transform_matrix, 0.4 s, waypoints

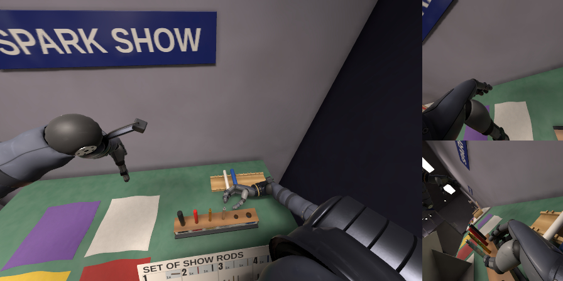R 348 -277 911, -31 94 -14, 94 33 8, 32, tips 15 23 124, 21 70 126, 4 71 125, -13 71 122, -27 72 110. L 517 47 1204, 0 0 -100, -100 0 0, 96, tips 15 12 123, 21 -106 124, 4 -106 125, -13 -107 122, -28 -104 102. Base. Head -30 40. Camera 123 -44 1551, 66 -39 -64, -50 -86 0
right matrix: -0.116 0.942 -0.315 0.348 0.105 0.327 0.939 -0.277 0.988 0.076 -0.137 0.911; gripper: 0.032; thumb: 0.015 0.023 0.124; index: 0.021 0.070 0.126; middle: 0.004 0.071 0.125; ring: -0.013 0.071 0.122; little: -0.027 0.072 0.110
left matrix: 0.000 -1.000 0.000 0.517 -1.000 0.000 0.000 0.047 0.000 0.000 -1.000 1.204; gripper: 0.096; thumb: 0.015 0.012 0.123; index: 0.021 -0.106 0.124; middle: 0.004 -0.106 0.125; ring: -0.013 -0.107 0.122; little: -0.028 -0.104 0.102
base: 0.000 0.000 0.000
head: -0.529 0.699

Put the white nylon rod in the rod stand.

right matrix: -0.410 0.832 -0.373 0.389 0.362 0.524 0.771 -0.302 0.837 0.181 -0.516 0.930; thumb: 0.015 0.024 0.124; index: 0.021 0.071 0.125
left matrix: 0.000 -1.000 0.000 0.518 -1.000 0.000 0.000 0.048 0.000 0.000 -1.000 1.204
